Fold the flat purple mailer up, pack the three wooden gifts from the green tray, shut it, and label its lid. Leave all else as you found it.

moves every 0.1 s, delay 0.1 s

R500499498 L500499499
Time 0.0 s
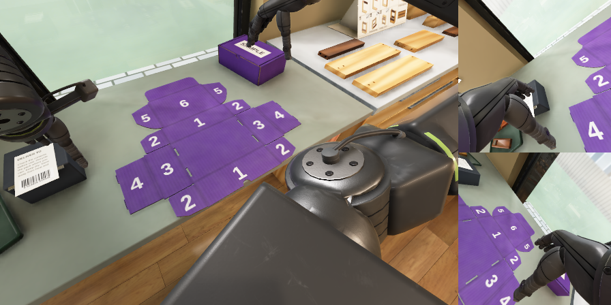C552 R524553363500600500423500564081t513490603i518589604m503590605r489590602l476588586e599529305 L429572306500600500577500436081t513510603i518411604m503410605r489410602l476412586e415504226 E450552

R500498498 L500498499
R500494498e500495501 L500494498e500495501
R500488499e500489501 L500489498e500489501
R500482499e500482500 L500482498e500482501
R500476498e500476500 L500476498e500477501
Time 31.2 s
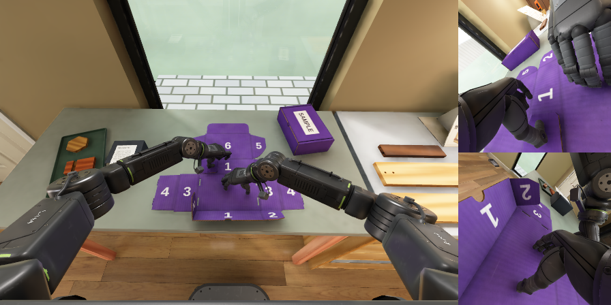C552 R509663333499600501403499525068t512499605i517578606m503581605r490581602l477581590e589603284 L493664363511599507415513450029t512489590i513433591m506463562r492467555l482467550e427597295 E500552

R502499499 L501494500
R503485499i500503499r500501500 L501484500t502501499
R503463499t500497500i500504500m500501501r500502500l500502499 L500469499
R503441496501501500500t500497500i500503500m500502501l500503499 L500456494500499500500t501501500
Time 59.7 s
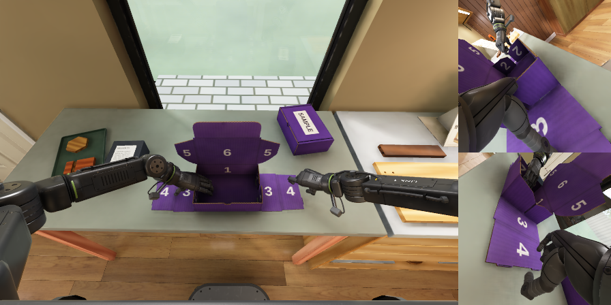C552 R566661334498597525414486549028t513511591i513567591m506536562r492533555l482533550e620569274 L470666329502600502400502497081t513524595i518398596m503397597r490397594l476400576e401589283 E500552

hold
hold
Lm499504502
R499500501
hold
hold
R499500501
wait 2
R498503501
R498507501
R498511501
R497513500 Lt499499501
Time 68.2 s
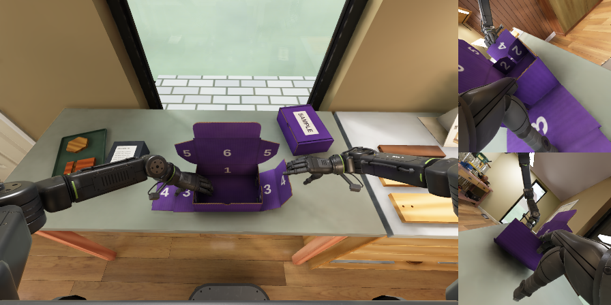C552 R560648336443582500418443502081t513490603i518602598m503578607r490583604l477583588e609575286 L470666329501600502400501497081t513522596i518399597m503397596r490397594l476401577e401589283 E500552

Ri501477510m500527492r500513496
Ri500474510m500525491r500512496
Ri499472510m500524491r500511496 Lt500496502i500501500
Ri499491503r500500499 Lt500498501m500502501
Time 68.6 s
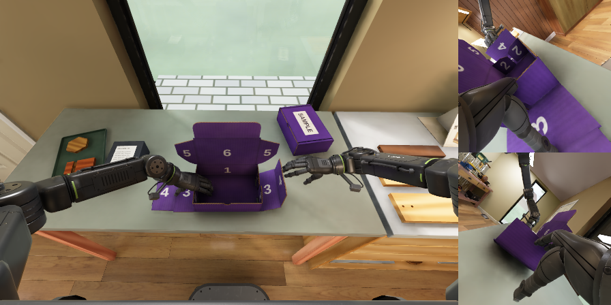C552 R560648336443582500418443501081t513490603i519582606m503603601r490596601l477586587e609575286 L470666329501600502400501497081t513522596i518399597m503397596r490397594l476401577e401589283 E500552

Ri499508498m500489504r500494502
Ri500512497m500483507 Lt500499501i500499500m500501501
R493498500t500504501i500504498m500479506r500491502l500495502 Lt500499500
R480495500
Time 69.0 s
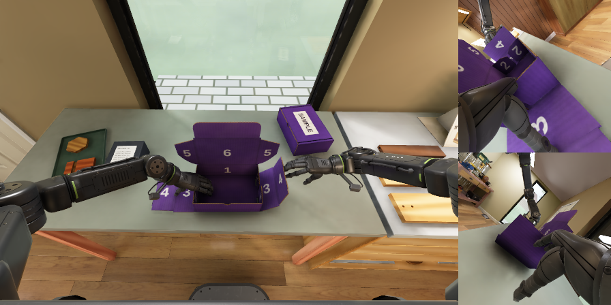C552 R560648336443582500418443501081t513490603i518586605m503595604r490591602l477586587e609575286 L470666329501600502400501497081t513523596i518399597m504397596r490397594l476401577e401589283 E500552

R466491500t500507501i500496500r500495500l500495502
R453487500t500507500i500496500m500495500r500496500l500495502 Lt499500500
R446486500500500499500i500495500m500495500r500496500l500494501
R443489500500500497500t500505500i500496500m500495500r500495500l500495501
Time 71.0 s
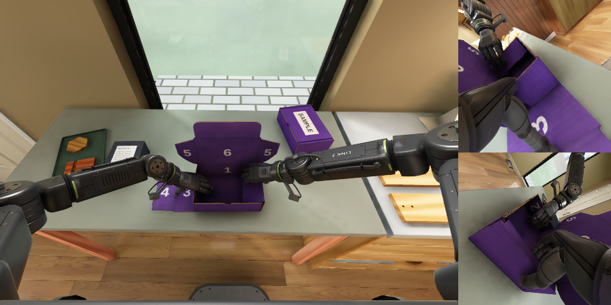C552 R524655337491592537401490501041t512510604i518564605m504562605r490559602l477575592e599565298 L470666329501600502400501497081t513523596i518398596m504396596r490397594l476401577e402589283 E500552

R504511503513501491500t501506500i500494500m500497500 Lt500498501i500501500
R504509503508500492500t501506500i500494500m500497500r500497500 Lt500498500
R505506502504500493500t501505499i499493499m500496499r500496500 Lm500501501
R505505502502500494500t500505499i499493499m500496500r500496500 Lt500499500
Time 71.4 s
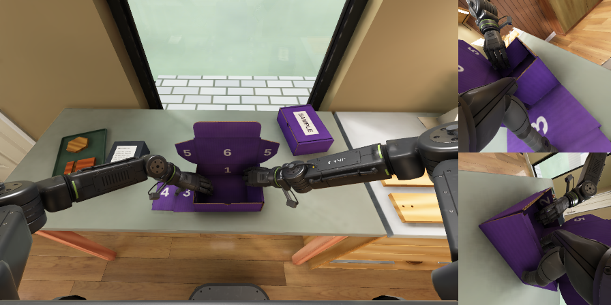C552 R526658338500587549400499501030t513516604i518560605m504559605r490556602l477575592e598566299 L470666329501600502400501497081t513523596i518399597m504396596r490397594l476401577e402589283 E500552

R505504501t500507499m500496500r500496500
R506503501t500507499i500494499m500497500 Li500499500
Rt501508499i500493499m500496500r500497500 Lt500501500
Rt501508499i500492499m500495499
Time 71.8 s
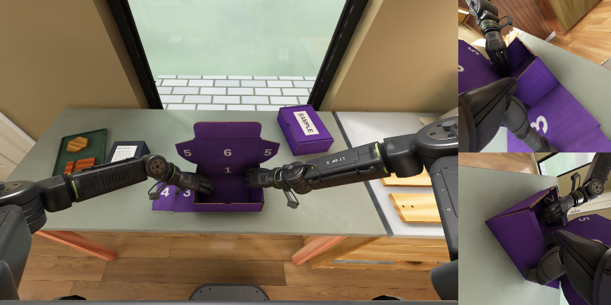C552 R527659338503586550400503501020t513523603i518556605m504555605r490552602l477575592e597565300 L470666329501600502400501497081t513522596i518398596m504396596r490397594l476401577e402589283 E500552

Rt501507498i500491498m500494498r500497500
R502500501500500501500t501509498i499490498m500493498r500497499
R502501501500500502500t501510497i499489497r500496498
R502500501500500504500t501511497i499489497m500493498l500499500
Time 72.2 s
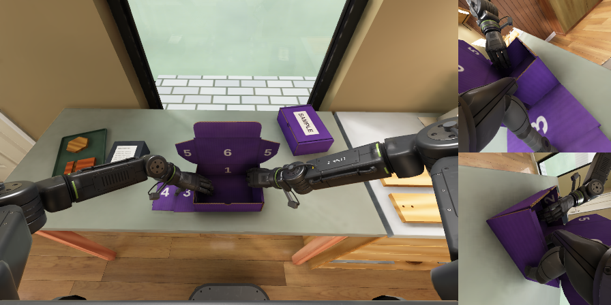C552 R528659338503586550400503501016t513525603i518554605m504553605r490551603l477575592e597565300 L470666329501600502400501497081t513523596i518398596m504396596r490397594l476401577e402589283 E500552

R503500501499500506500t501513496i500488497m500493498r500497499
R503500501499501507500t501514495i500488496
R503500501500501508500t502516495i499487496m500492497l500499500
R503500501500501508500t502517494i499486495r500496499
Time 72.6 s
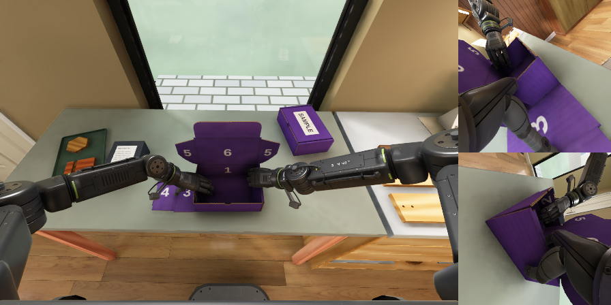C552 R528658338498587550400497501014t513526603i518553605m503552606r490551602l477574592e600568297 L470666329501600502400501497081t513523596i518398596m504396597r490397594l476401577e402589283 E500552

R503500501500500508500t502518494i499485495m500491496l500499500
R503500501500500507500t503520493m501490496l500499500
R503500501500500506500i498484494r501494498
Rt504521492m501489496l500499500
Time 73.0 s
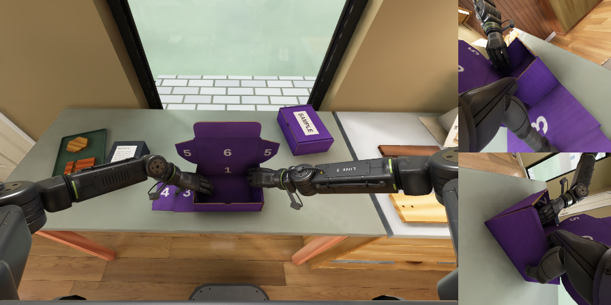C552 R528658338491586550401489501013t512526603i519552606m504552606r489551603l477572592e604574292 L470666329501600502400501497081t513523596i518398596m504396597r490397594l476401577e402589283 E500552

Rt504522491i498483493m500489495l500499500
hold
Rt504524490i500482493m500488494l500499500
hold
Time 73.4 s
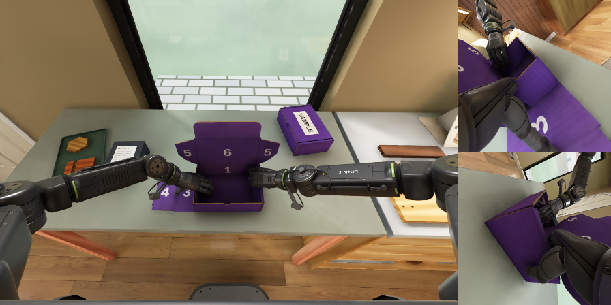C552 R528659338489586550401487500012t512527603i517552605m504552606r490551603l477571592e606576290 L470666329501600502400501497081t513523596i518398596m504396597r490397594l476401577e402589283 E500552

Rt505525489i499481492m500487494r500493497l500499500
Rt505526488l500499500
Rt505527487i499480491r501492497l500499500
R501499502500501502500t506528487m502487494l500499500
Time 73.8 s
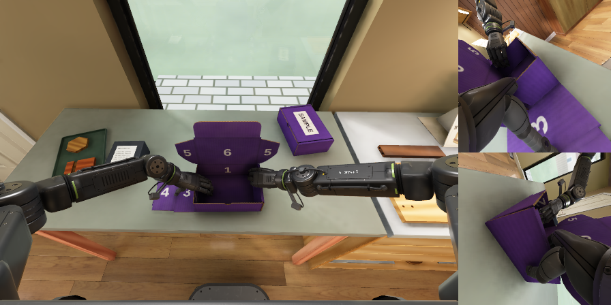C552 R528659338489586549401487500011t511527603i513551605m502551606r489551603l477570592e606576290 L470666329501600502400501497081t513523596i518398596m504396597r490397594l476401577e402589283 E500552

R501499502500501504500t507529486l500499500
R501499501500501505500
R501499501500501506500t506531484i500480490m500486493l500498500
R501499501500501506500
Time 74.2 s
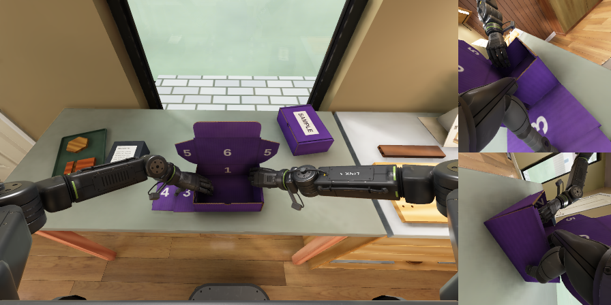C552 R528658338486586549401484501011t512527603i517550605m504551606r490551603l477569592e606577288 L470666329501600502400501497081t513524596i518398596m504396597r490397594l476401577e401589283 E500552

Rt506532483i499479490
Rt506533482l500498500
Ri497479489m501485492r500491496
Rt507534481l500498500
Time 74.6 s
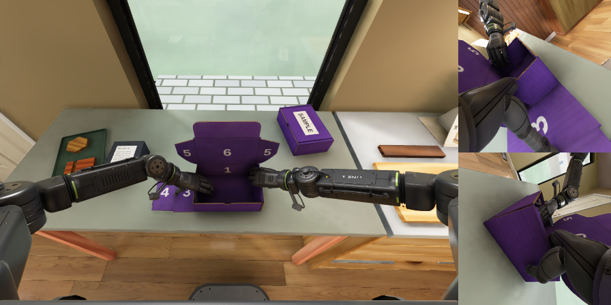C552 R528658338483585549402480501009t512528603i517549605m503550606r490551603l476566592e608581285 L470666329501600502400501497081t513524596i518398596m504396596r490397594l476401577e401589283 E500552

hold
Rt507534480i500479489l501498500
hold
hold
R499499500500500502500t507533481l500498500
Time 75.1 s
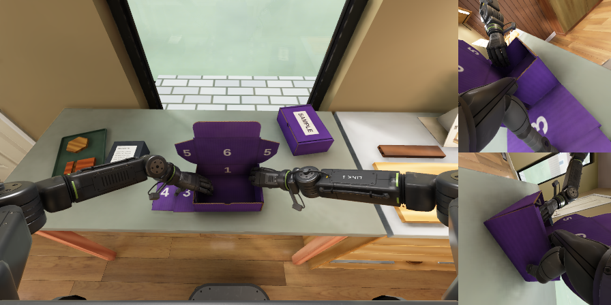C552 R528658338483585550402480501007t512529602i518548604m504549605r489551602l477564592e608581285 L470666329501600502400501497081t513524596i518398596m504396596r490397594l476401577e401589283 E500552

R499499500500500504500
R499499500500500506500
R499499500500500507500i499482490l500498500
Ri499484492r501492497l500498500
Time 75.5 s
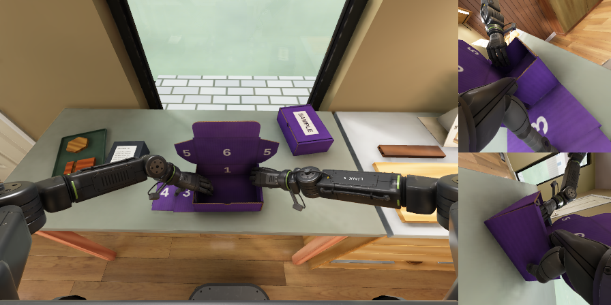C552 R528658338481585550403477501003t512530602i518545603m504547604r489550602l477562592e608583283 L470666329501600502400501497081t513524596i518398596m504397596r490397594l476401577e401589283 E500552

Rt508532482l500498500
Rr501491496l500497500
hold
hold
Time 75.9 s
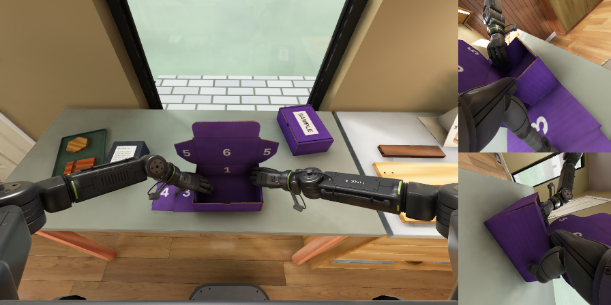C552 R528658338477584549404473501004t512530602i516545604m504547604r489550602l477559592e609585281 L470666329501600502400501497081t513524596i518398596m504397596r490397594l476401577e401589283 E500552

R498500500500501499500t508529484i500485492l500497500
R497501500500501496500t507522490i500489495m500491495r501492497
R496503501500500493500t506517494i500492497m500492496r501493497
R496505501500500490500t505513496i499494497m499493496l501498500
R496506501500500488500t505511497i500496498m499494497r500495498
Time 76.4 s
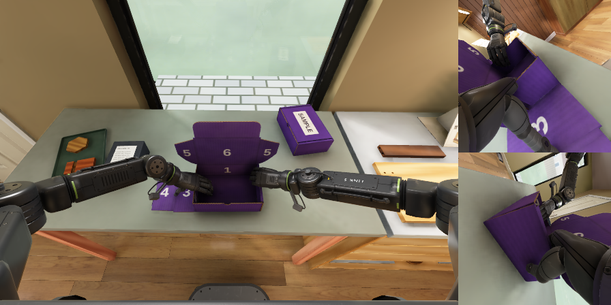C552 R528659338480585550403477501004t512529602i517545604m505547604r490549602l476556592e608583283 L470666329501600502400501497081t513524596i518398596m504397597r490397594l476401577e401589283 E500552

R496509501500500487500t505510497i500497498m500496497r500496499
R497511502500500490500t505509498i500499500m500497498r500497499l500499500
R498514502t505508498
R499516501t505507498m500498499
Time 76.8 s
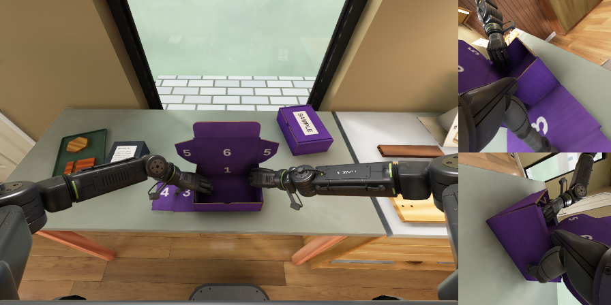C552 R528660339491586550401489501005t512528603i517545603m504546603r490547601l477555592e604576292 L470666330501600502400501497081t513524596i518398596m504397597r490397594l476401577e401589283 E500552

R499514501t505508498i500499500m500499500r500499500l500499500
R499512500
R499511500i500500499
Rt501508498i500498499m500500501r500500501l500499500
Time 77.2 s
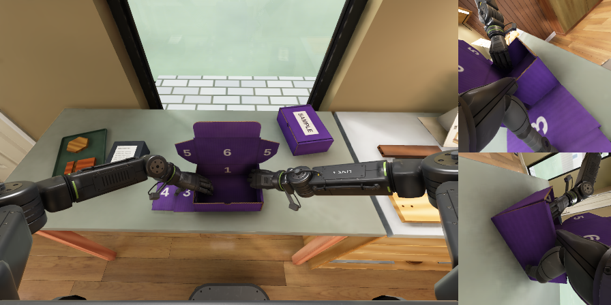C552 R528662339493586550400491501006t513527603i517545604m503546603r489547601l477554592e602576293 L470666330501600502400501497081t513524596i518398596m504396597r490397594l476401577e401589284 E500552

hold
Rr500499500
Rr500498499l500499500
hold
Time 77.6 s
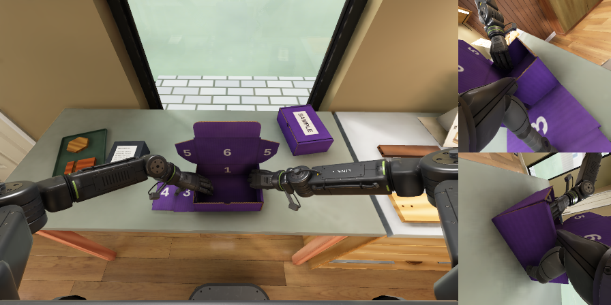C552 R528662339493587549400492501006t511527603i517545604m503547604r489547602l477553592e602576293 L470666330501600502400501497081t513524596i518398596m503396597r490397594l476401577e402589284 E500552

hold
R499504501t501504499i500499500r500499500 Lt500493503i500505502m500504502r500508505
R500500501t501500500i500499500r500500501
R499499501t500499500i500501500m500501500r500501500l500502500
Rt500498500i500502500m500502500r500502500l500503500
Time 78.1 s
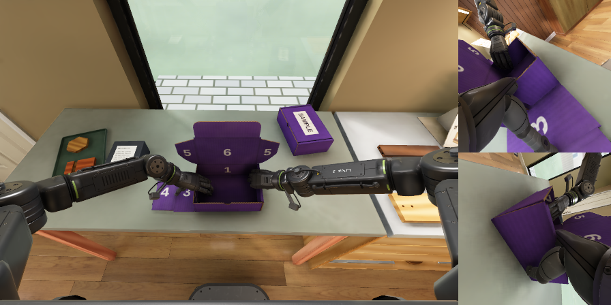C552 R528662339493587549400492501007t511526603i517545604m503547604r489547603l477552592e602575293 L470666330501600502400501497081t513522596i518400597m504397597r490402598l476401577e402589283 E500552

R500500501501500500500t500498500i500503500m500503500r500503499l500504500
R500501500t500498500i500503500m500504500r500503500l500503500
R499499497499500500500t500491501i500512501m500512501r500509500l500509500
R499497494497500499500t501485501i500518501m500516501r500513500l500513500
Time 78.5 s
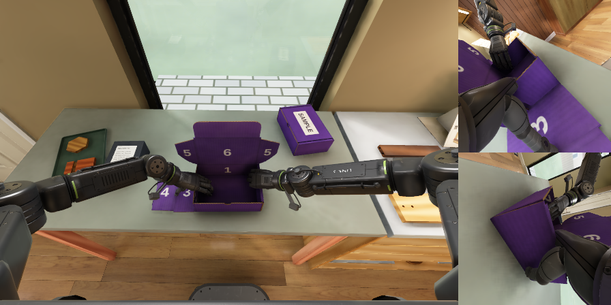C552 R528662338493587550400492501013t511524603i517549604m503551604r489551602l477556592e602575293 L470666329501600502400501497081t513522596i518401597m504396597r490402598l476401577e401589283 E500552

R498496491492500498500t501481501i500521501m500517501r501517500l499517500
R498496491487500496500t501481500i501520500m500519500r500520500l501514499
R498497492483500495500t501485500i501516500m500517500r500517501l501511497
R498498494481500495500t501492500r500513500l501508497
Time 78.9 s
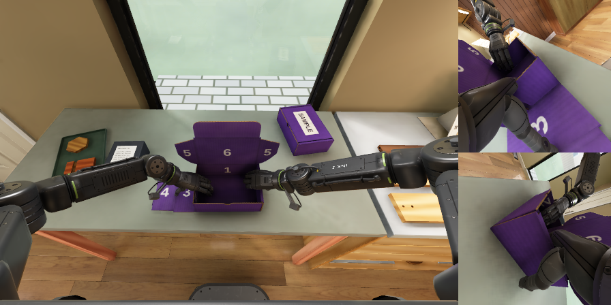C552 R527661335495591541400494501058t512502604i517574605m503573606r489572602l477576592e601571296 L470666329501600502400501497081t513522596i518401597m504396597r490402598l476401577e401589283 E500552

R498499496481500495500t501498500
R499500497481500495500 L498510497
R498500497481500495500 L498501497
R498500497481500495500e468481517 L498489497
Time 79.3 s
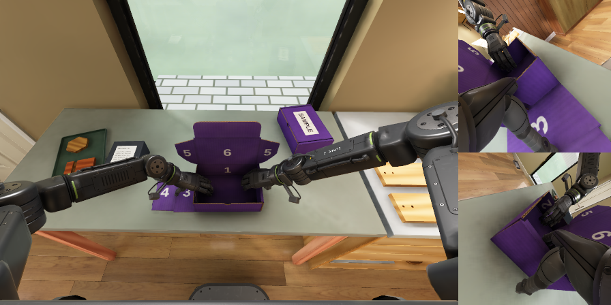C552 R527661333500598522400499502070t513498604i518580605m503581605r490581602l477582589e592561303 L470666329501600502400501497081t513522596i518401597m504396597r490402598l476401577e401589283 E500552

R498499497482500495500e473487513 L499470497e489483502
R499500496484500495500e479494509 L500450497i500501501e485474502
R500502495489500496500e486501505 L495438497500500500500t500497501i500502501m500502501e481468499
R501505496 L488438497500500499500t500504499i500498500m500501501r500502501l501502502
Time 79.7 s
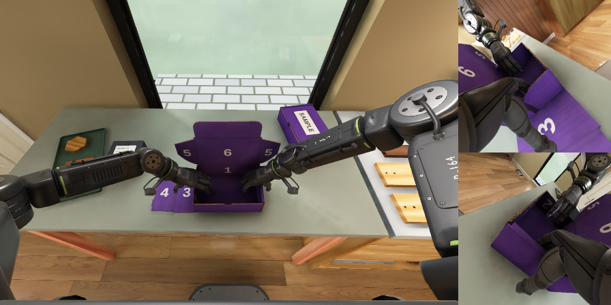C552 R527660330505600503400505502070t513498604i518580605m503581605r490581602l477582589e584555306 L470656327500600501400500497081t513517599i518403599m503400599r490404599l476401577e399584281 E500552

R501506498 L480456498500500498500t500498503i500504503m500506505r500507503l501507506
L483475499t500492505i500509506m500510506r500511503l501511509
L489490499i500512506m500511505r500511502l500510508
Lt500490503i500513504m500512502l500509506
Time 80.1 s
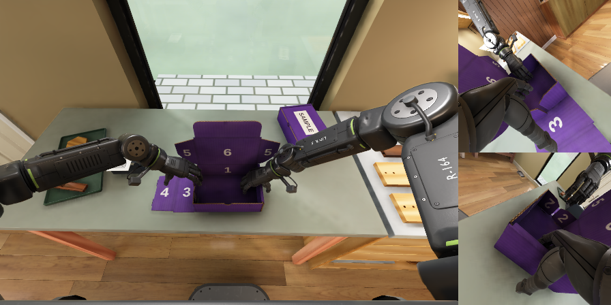C552 R527662330506600499400506501070t513498604i518580605m503581605r490581602l477582589e582556307 L465643328501600501400501497081t513513602i518408603m504408604r490413602l477409584e392577279 E500552

Lt500489502i500512502m500511501r500506500l500510505
Lt500491501i500502500m500506501r500505500l500504502
R501499499 L501499499t500496500i500497498m500505500l500503501
L498499499t500498500i500495498l500501501
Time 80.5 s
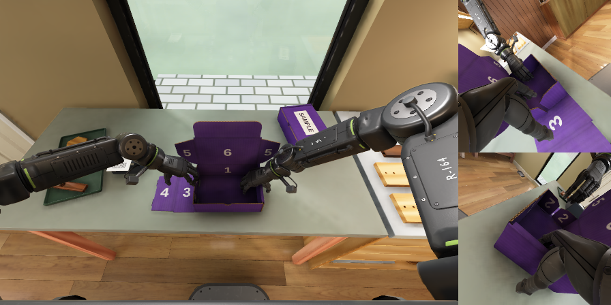C552 R527662330506600499400506501070t513498604i518580605m503581605r490581602l477582589e582557307 L464642327501600501400501497067t513501605i517422607m504419606r490421602l477419589e392576278 E500552

R501501498 L486498498500500499500i500495498
R502504497 L472501498500500497500i500496498
R502505496501499500500 L466515498i500496498
R501505497 L470532499500500497500t500484500i500501500m500505500
